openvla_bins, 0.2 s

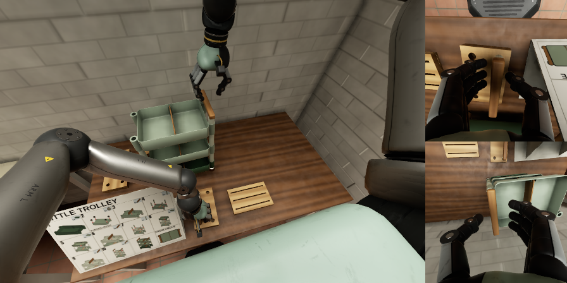R -10 -164 539, -11 63 77, -96 14 -26, 46, tips 0 -33 145, 23 30 146, 0 31 147, -23 31 147. L -61 323 707, 6 60 80, -98 19 -7, 33, tips 0 26 145, 23 -25 146, 0 -25 146, -23 -24 147. Base. Camera 831, 0 -61 -79

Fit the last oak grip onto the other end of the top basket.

128 128 128 128 128 128 94 128 128 128 128 128 128 128 128 128 128 128 128 128 129 129 128 128 128 51 128 127 128 128 130 128 128 129 128 128 130 128 128 128 128
